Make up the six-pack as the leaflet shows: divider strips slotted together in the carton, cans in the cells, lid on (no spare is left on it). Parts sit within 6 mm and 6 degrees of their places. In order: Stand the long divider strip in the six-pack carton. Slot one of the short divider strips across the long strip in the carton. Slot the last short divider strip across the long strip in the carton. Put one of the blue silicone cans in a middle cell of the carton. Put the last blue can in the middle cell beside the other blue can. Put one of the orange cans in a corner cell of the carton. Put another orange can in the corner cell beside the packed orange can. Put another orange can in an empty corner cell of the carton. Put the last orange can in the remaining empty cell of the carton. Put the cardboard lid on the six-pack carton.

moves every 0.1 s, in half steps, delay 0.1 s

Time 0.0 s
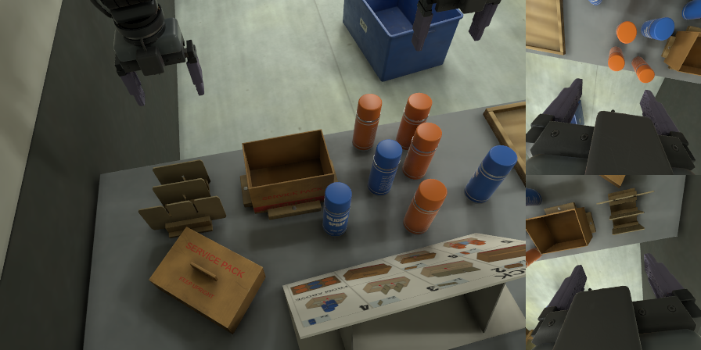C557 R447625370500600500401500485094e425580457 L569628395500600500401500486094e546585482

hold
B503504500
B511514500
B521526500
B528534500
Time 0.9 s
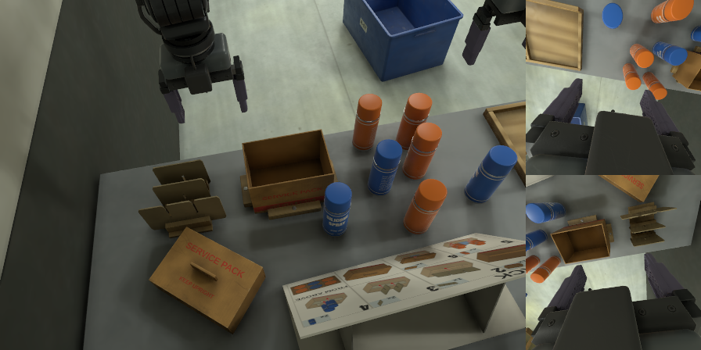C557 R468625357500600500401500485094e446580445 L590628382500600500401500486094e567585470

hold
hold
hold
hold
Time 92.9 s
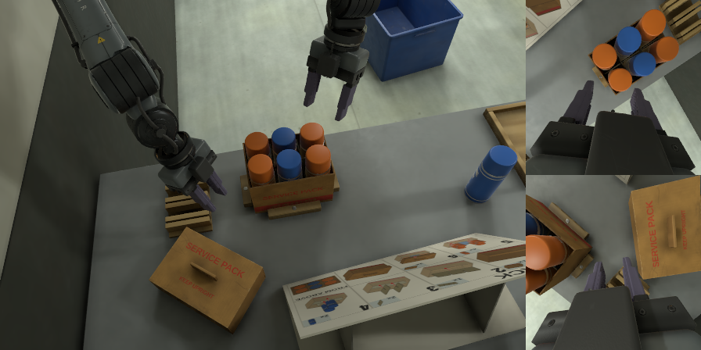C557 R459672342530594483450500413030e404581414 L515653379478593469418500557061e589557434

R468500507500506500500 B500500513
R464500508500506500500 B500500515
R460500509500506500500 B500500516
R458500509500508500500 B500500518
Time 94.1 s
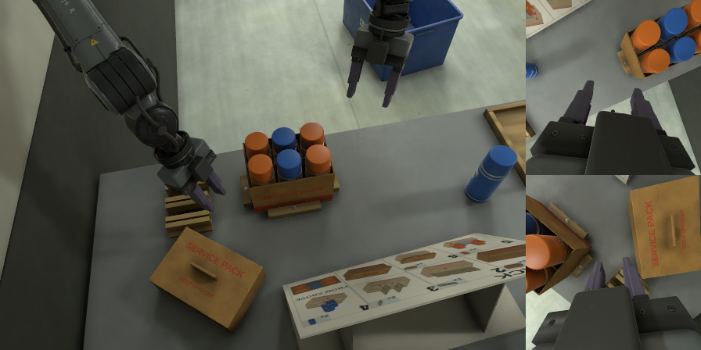C557 R459672342530594483450500413030e397579409 L540653386484593465409500541061e602557452

R445500511500510500500 B500500523
R447500511500510500500 B500500523
R447500511500510500500 B500500523
R449500511500508500500 B500500522
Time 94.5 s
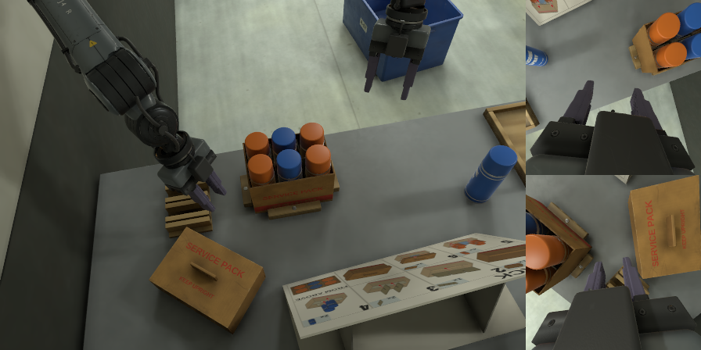C557 R459672342530594482450500414030e395578407 L549653389487593464406500534061e605557460

R452500510500508500500 B500500520
R454500510500508500500 B500500519
R456500509500506500500 B500500518
R460500507500506500500 B500500517
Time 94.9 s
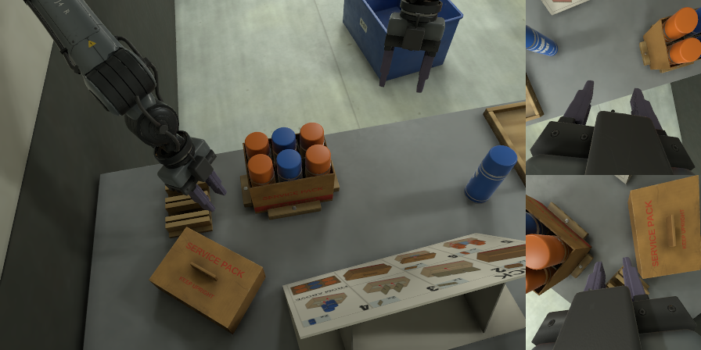C557 R459672342530594483450500413030e394576406 L555653392489593464404500529061e608557467

R466500508500506500500 B500500516
R468500507500506500500 B500500514
R471500505502506500500 B500500512
R477500504 B500500510
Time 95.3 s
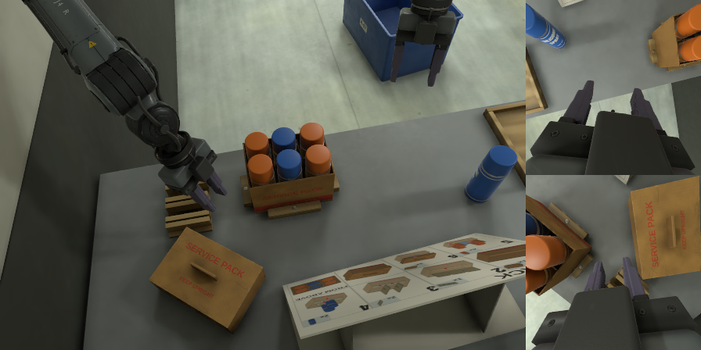C557 R459672342529594483450500414030e394575405 L560653395490593463403500525061e610557472

R483500505500502500500 B500500508
R487500504 B500500505
R491500503500502500500 B500500503
R494500499
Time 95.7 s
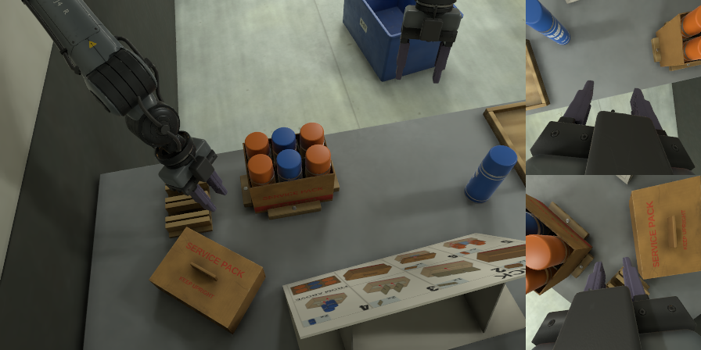C557 R459672342529594483450500413030e394575405 L562653396491593463403500523061e611557475

hold
hold
hold
R496506477
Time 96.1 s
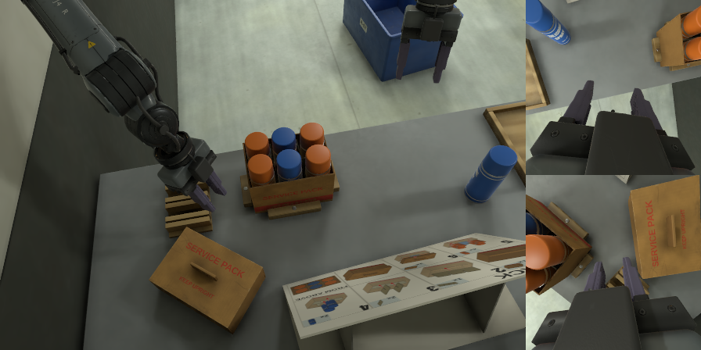C557 R459672342529594483450500413030e394575405 L562653396491593463403500523061e611557475

R490512452
R488518427
R485524412
R484526408
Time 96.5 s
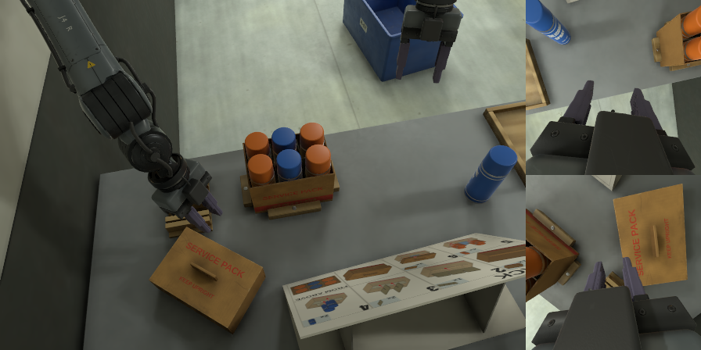C557 R456676327530594483450500413030e404579399 L562653396491593463403500523061e611557475

R485524412
R488518431
R492512452
R494506475
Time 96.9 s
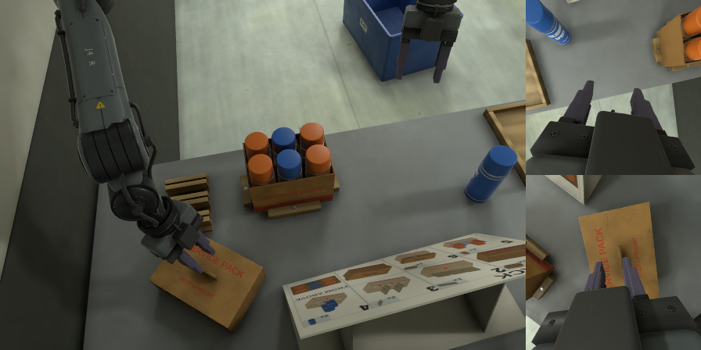C557 R453680312530594483450501413030e424584392 L562653396491593463403500523061e611557475

hold
R498500498
hold
hold
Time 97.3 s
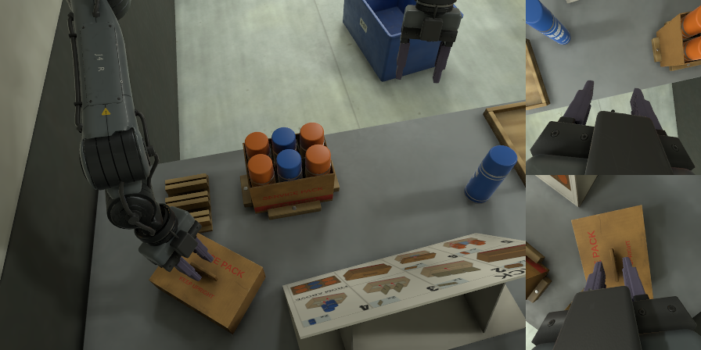C557 R453680310530594483450500413030e426584391 L562653396491593463403500523061e611557475

hold
hold
R500514502500498500500e504502501
R500528502
R502532500
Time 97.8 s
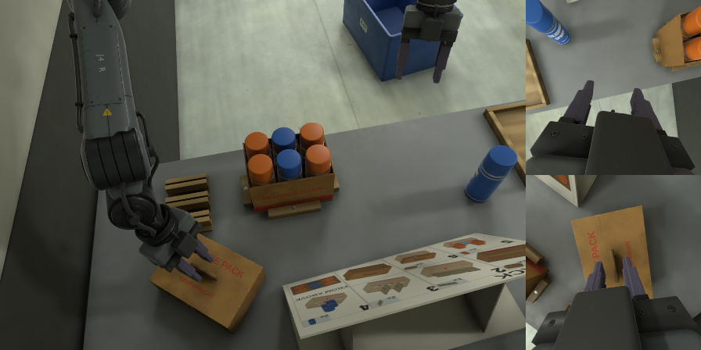C557 R453682311530594483451500413030e428585391 L562653396491593463403500523061e611557475

R500526500498500500493
R500518500
R498514500
hold
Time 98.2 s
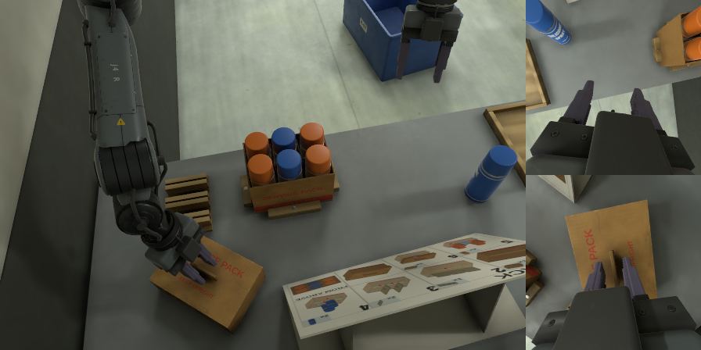C557 R453687311530594483451500413030e431589392 L562653396491593463403500523061e611557475

hold
R500498498500500500493
hold
R500500500500500500494
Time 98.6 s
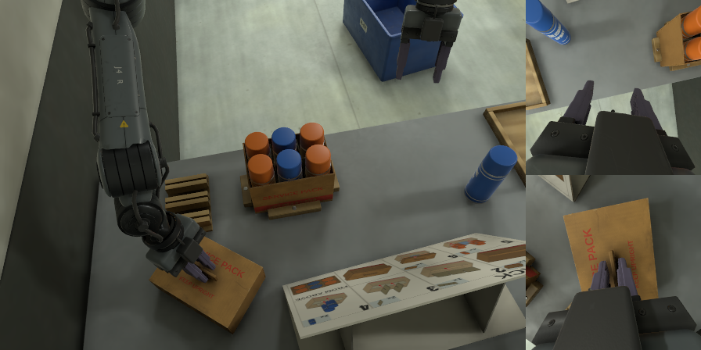C557 R453688310530594483451500413016e431589392 L562653396491593463403500523061e611557475

hold
R498500500500500500497
R500500500
R502500500500500500497
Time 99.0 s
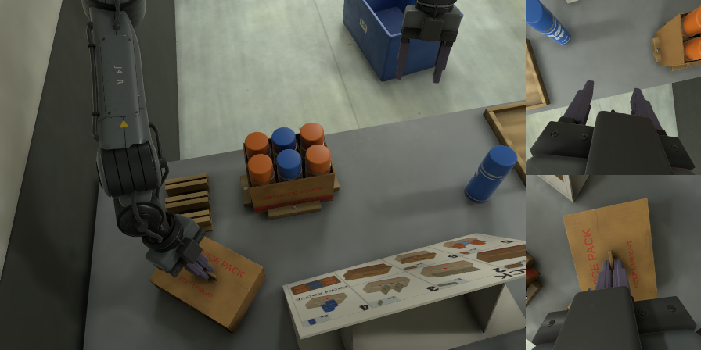C557 R453688311530594483451500413006e431589392 L562653396491593463403500523061e611557475

R500496500
R500476500
R500450500500500500504
R498424502
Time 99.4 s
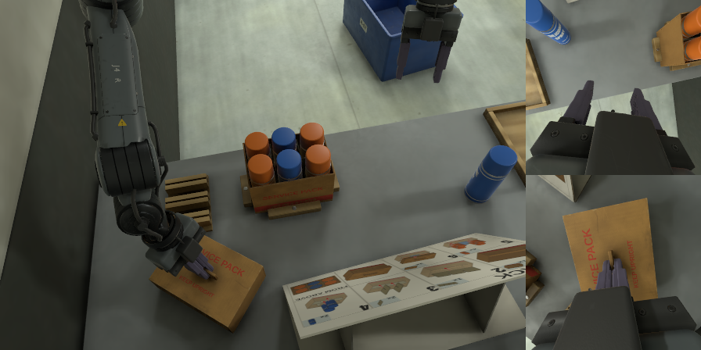C557 R453684311530594483451499413005e426585392 L563653397491593463403500523061e611557475

R499406504
R499400506
R500398510
R503400519502498500500
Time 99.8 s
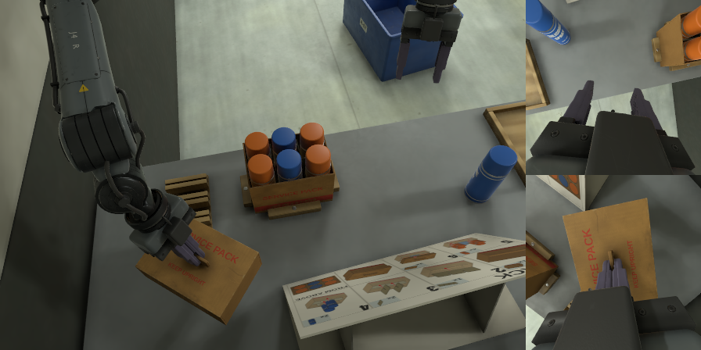C557 R453664312530594482451499413005e414573393 L562653396491593463403500523061e611557475

R511406528502494500500e461452514
R530430550502486498500
R549458569502478498500
R561482582500472500500
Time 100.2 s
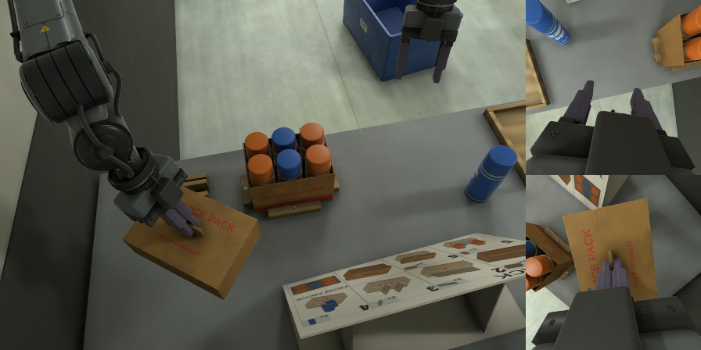C557 R457646320531594485457500410005e404566397 L562653396491593463403500523061e611557474

R567492583500470500500
R567498583502472500500
R565498582502472498500
R565500582500470498500e498496498
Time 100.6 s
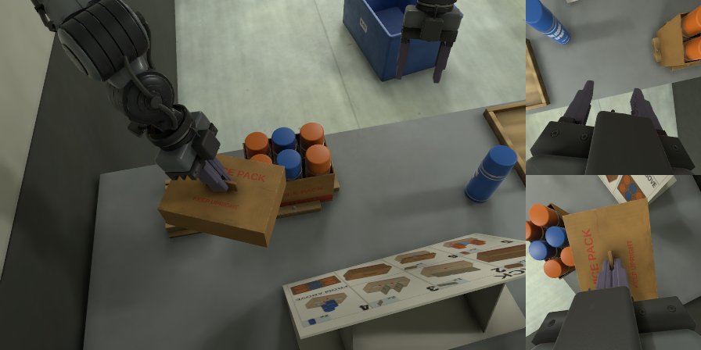C557 R472644338533594492478499402005e401566399 L562653396491593463403500523061e611557475

R564500584500470500500
R567498583502472500500
R565498582502472500500
R558502575500472498500
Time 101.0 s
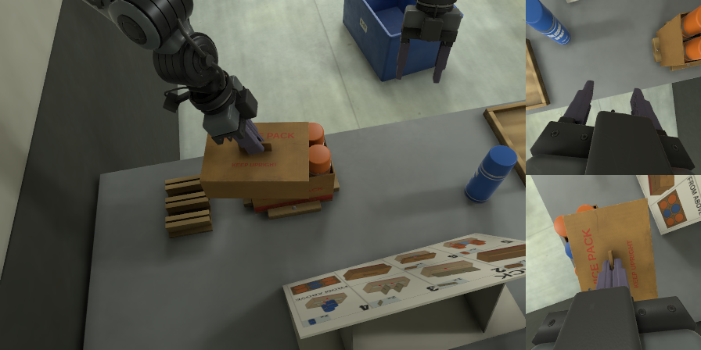C557 R488644359534594501503500400005e403566398 L562653396491593463403500523061e611557475

R549512565500476498500
R532532540502486500500
R513550517
R504552503e506514499
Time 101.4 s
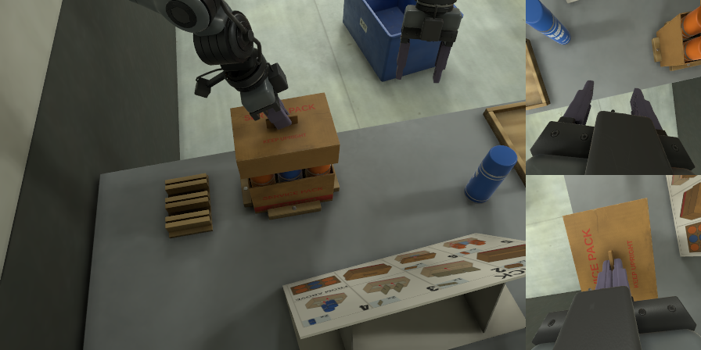C557 R496649369534594505515500401005e407569396 L563653396491593463403500523061e611557475

R500542500e504508499
R500524500
hold
hold
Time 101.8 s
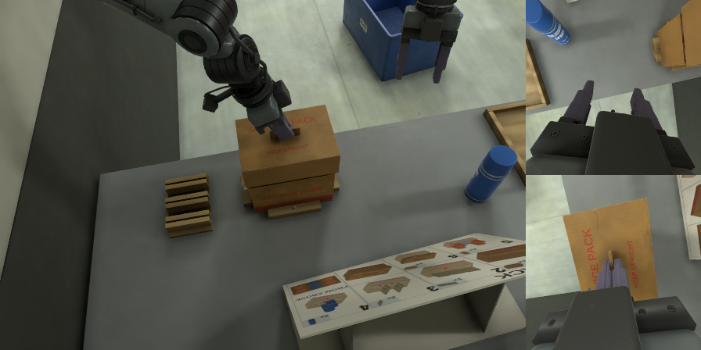C557 R496656369534594505514500401005e408571395 L562653396491593463403500523061e611557475

hold
R498506500
R498514500498498498500
R498518500
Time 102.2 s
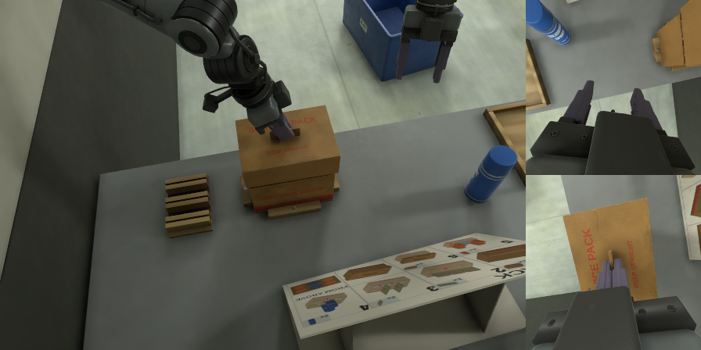C557 R495658369534594505515500401005e408571396 L562653396491593463403500523061e611557475

R498518500
R500518500
R500518500
R500518500
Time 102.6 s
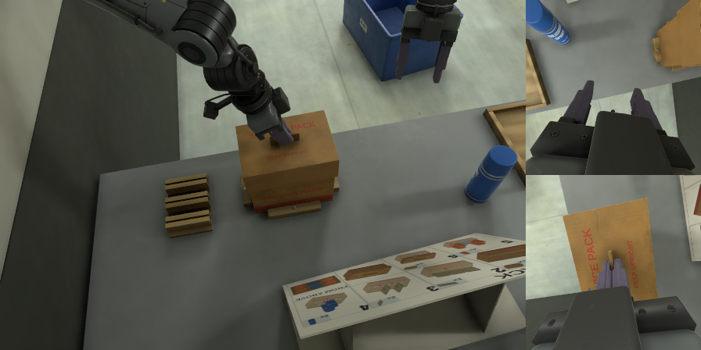C557 R495661369535594505515500401005e408573396 L562653396491593463403500523061e611557475

R500516500
R500510500
hold
hold
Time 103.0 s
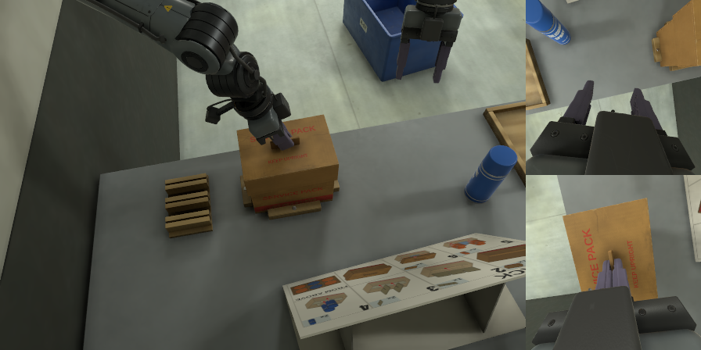C557 R495664369534594505515500401005e409574396 L562653396491593463403500523061e611557475

R500502500500500500525
hold
hold
hold
hold
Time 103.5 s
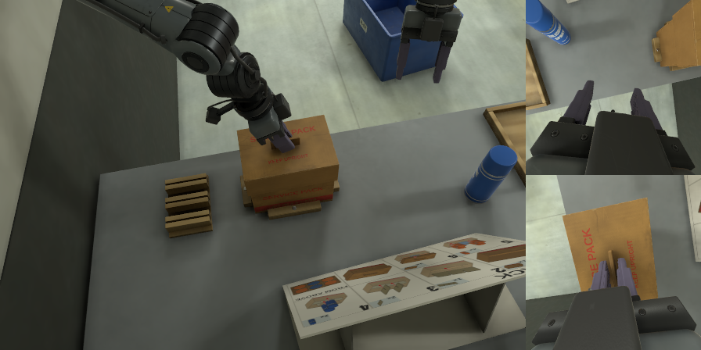C557 R495664369534594505515500401030e409574395 L562653396491593463403500523061e611557475

hold
R500494500
R500476500
R496454501
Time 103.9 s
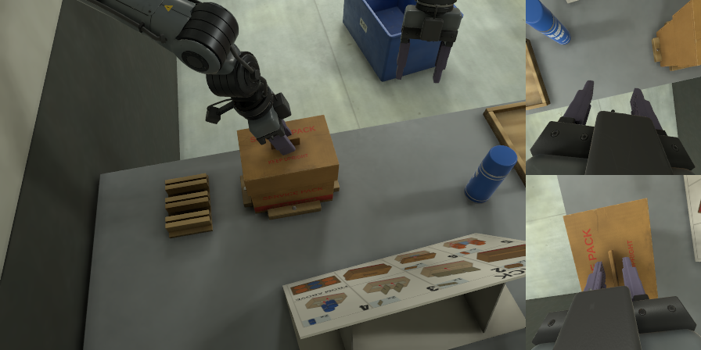C557 R495662369534594505515500401030e408573396 L562653396491593463403500523061e611557475

R478440510
R455438523
R433454533
R426474538
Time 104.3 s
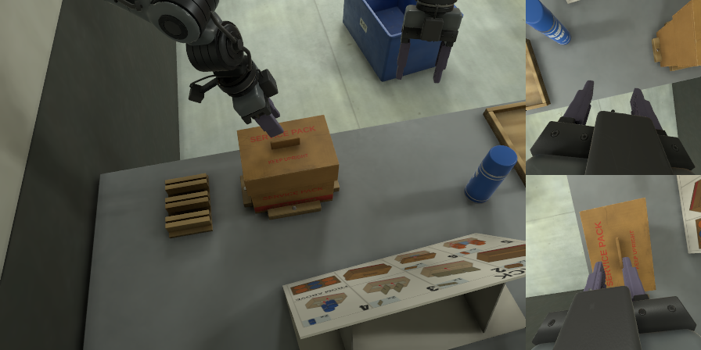C557 R486650373534594504515499401030e398568401 L562653396491593463403500523061e611557475

R440486532
R457492523
R478496510
R493500503
